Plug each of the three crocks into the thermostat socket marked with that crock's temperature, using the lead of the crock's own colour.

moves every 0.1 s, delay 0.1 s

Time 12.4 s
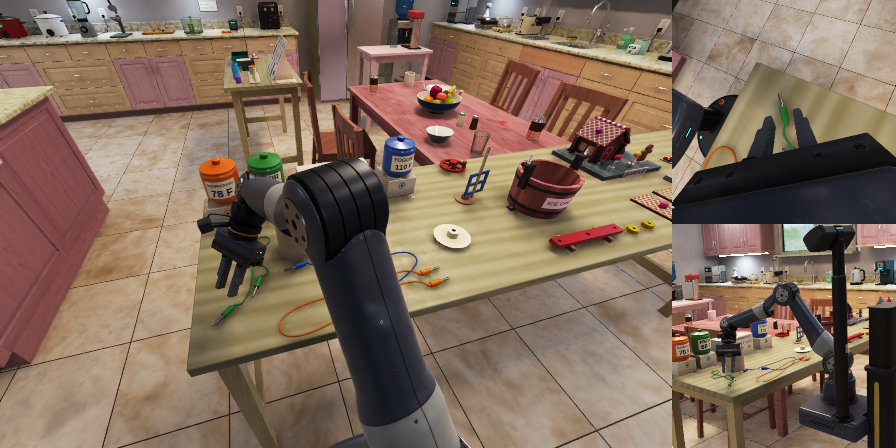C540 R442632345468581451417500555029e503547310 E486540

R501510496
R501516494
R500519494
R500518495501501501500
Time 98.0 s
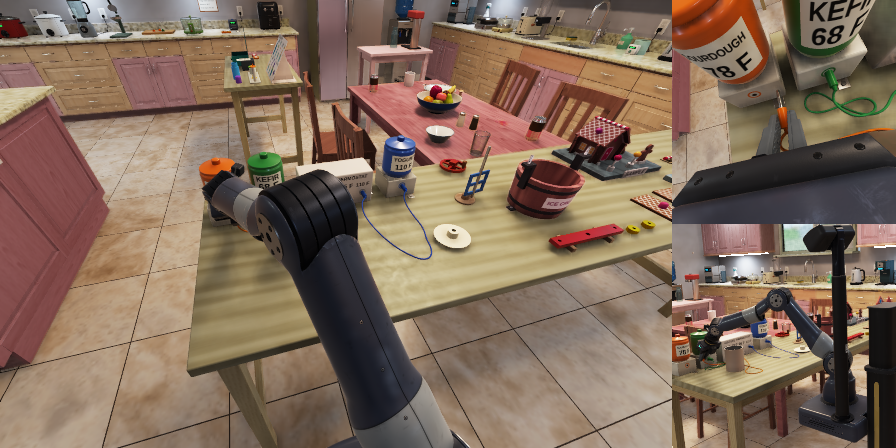C540 R435631408484577561596499527013e494553311 E486540

R499500498500500501500
hold
hold
hold
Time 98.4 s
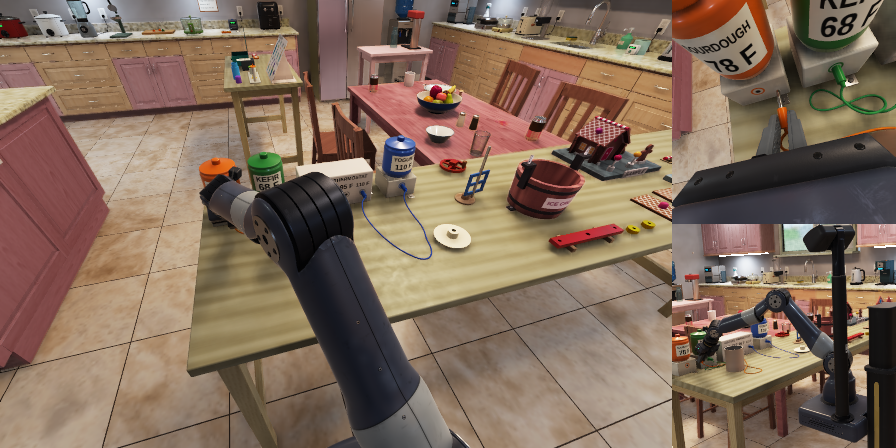C540 R434631407483577561596500527013e494553311 E486540

hold
R502499500
R503498499
R502498499
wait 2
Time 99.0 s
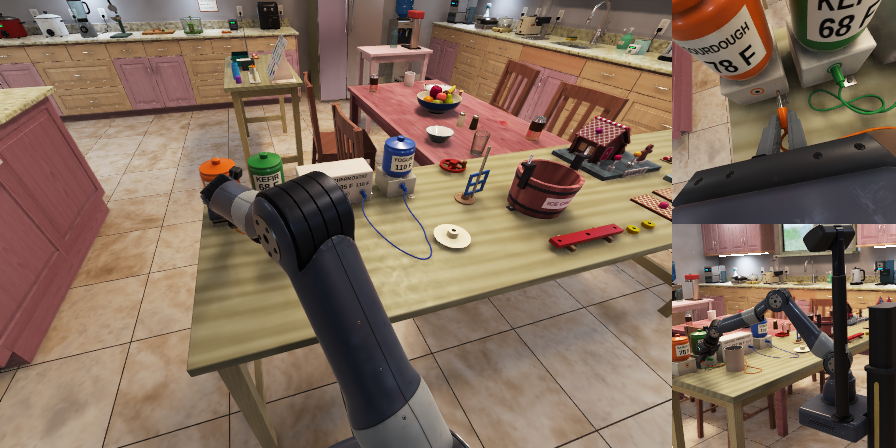C540 R434631407483577561596500527013e494553311 E486540

R497502499
R492505499
R485509498
R481510498
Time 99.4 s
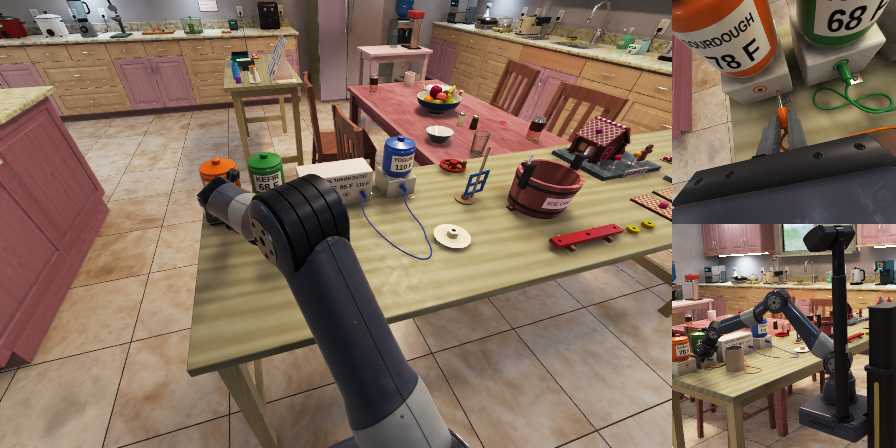C540 R431633407483577561596500527013e493554312 E486540

R483509500
R488505502
R493502505
R497500508
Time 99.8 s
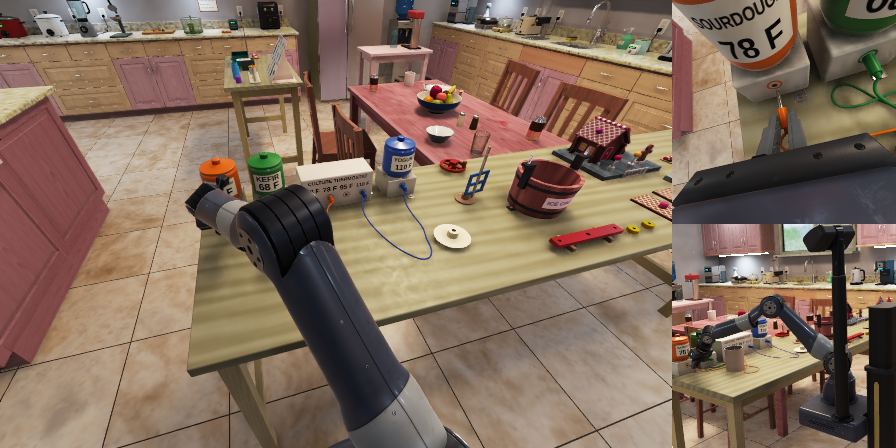C540 R424637408483577561596499527013e488559313 E486540

R498499510
R498499510
R499499510
R499499509
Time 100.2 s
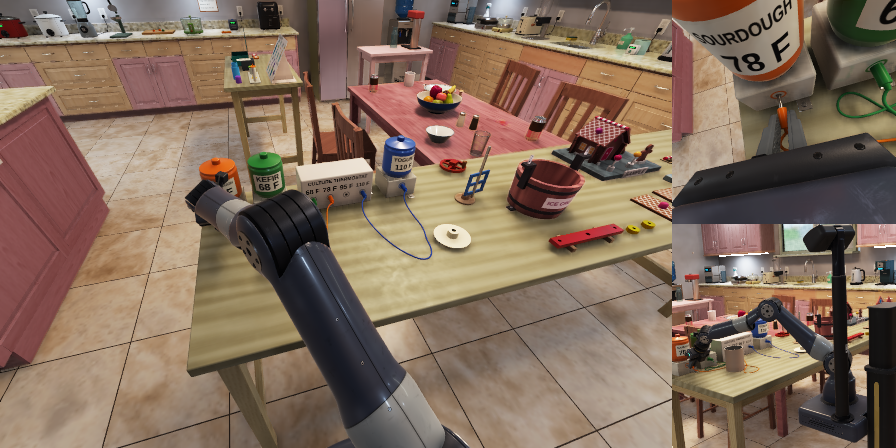C540 R423637413483577561596499527013e486563317 E486540

R499499508
R499499508
hold
hold
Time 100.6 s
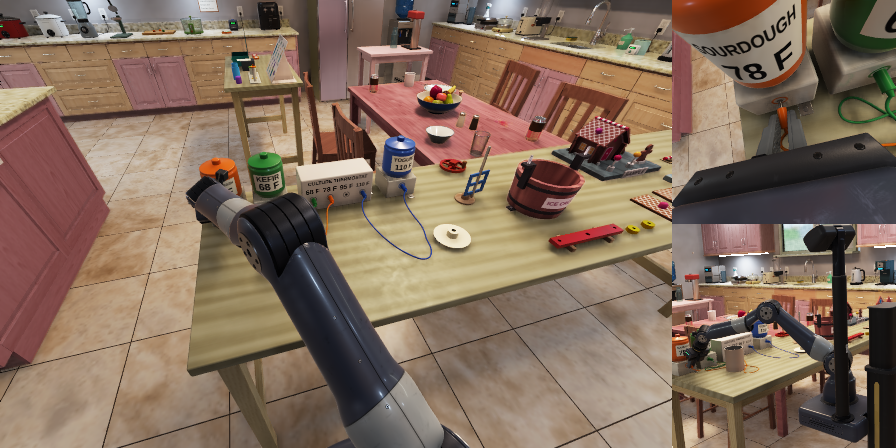C540 R422637414484578560596499527013e485565318 E486540

R500499504
hold
R500499505502500501492
R499499507502499501500
R498499510503499502500
R497499513503500502500
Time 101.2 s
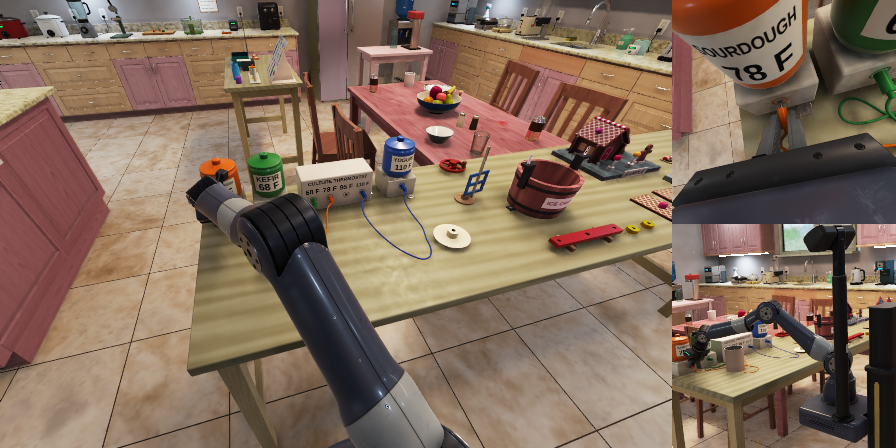C540 R422637415483578560596500528012e485566319 E486540

R496499515503501501500
R496499517
R497500516
R498500514503499502500
